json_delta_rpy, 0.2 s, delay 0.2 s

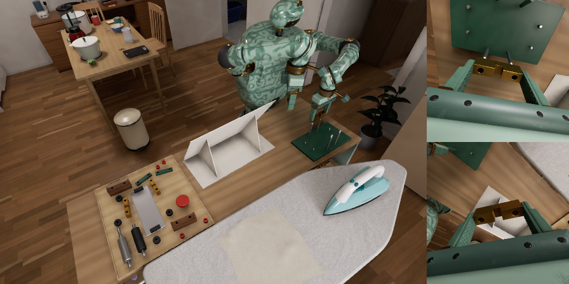R 533 -306 329, 0 0 -100, 78 -63 0, 79. L 519 -73 138, -1 1 -100, 2 -100 -1, 79. Base. Camera 1052 -903 889, -62 31 -72, 50 86 -6

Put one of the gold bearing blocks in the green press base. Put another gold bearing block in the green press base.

{"right": {"grip": 0.63}, "left": {"position": {"x": 0.0, "y": 0.0, "z": -3.9}, "grip": 0.63}}
